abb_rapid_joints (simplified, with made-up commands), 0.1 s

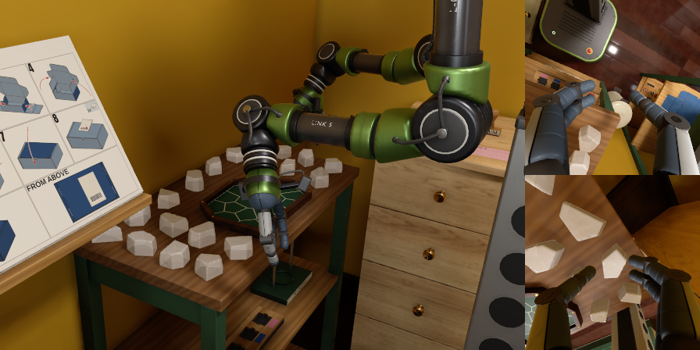R joints 22 4 79 41 -78 93, 491 -310 66, 0 1 -100, -53 -85 -1, 46, tips 0 -32 145, 12 31 146, -12 31 146. L joints -2 -15 100 -41 -113 -79, 271 285 93, -28 3 -96, -35 93 13, 47, tips 0 32 145, 12 -32 146, -12 -32 146. Torso joints 797. Base. Camera -119 1072 641, 43 -80 -42, -87 -49 4
T_ROB_R: MoveAbsJ [21.9,4.2,78.9,40.7,-78.3,93.0], v10, fine, tool0;
T_ROB_R: g_MoveTo 46.2;
T_ROB_R: Set_thumb [0.0,-32.4,145.3];
T_ROB_R: Set_index [11.5,30.7,146.4];
T_ROB_R: Set_middle [-11.5,31.0,146.4];
T_ROB_L: MoveAbsJ [-1.6,-15.1,99.9,-41.3,-112.9,-79.4], v10, fine, tool0;
T_ROB_L: g_MoveTo 47.2;
T_ROB_L: Set_thumb [0.0,32.2,145.3];
T_ROB_L: Set_index [11.5,-32.1,146.4];
T_ROB_L: Set_middle [-11.5,-32.1,146.4];
Set_torso [796.7];
Set_base [0.0,0.0,0.0];

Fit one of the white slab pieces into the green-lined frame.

T_ROB_R: MoveAbsJ [21.9,4.4,78.7,40.6,-78.3,92.9], v10, fine, tool0;
T_ROB_R: g_MoveTo 46.1;
T_ROB_R: Set_thumb [0.0,-32.3,145.8];
T_ROB_R: Set_index [11.5,30.9,146.4];
T_ROB_R: Set_middle [-11.5,31.4,146.4];
T_ROB_L: MoveAbsJ [-6.2,-12.2,101.3,-29.1,-109.0,-65.8], v500, fine, tool0;
T_ROB_L: g_MoveTo 44.1;
T_ROB_L: Set_thumb [0.0,31.5,145.3];
T_ROB_L: Set_index [11.5,-30.2,146.4];
T_ROB_L: Set_middle [-11.5,-30.2,146.4];
Set_base [0.2,0.0,0.0];
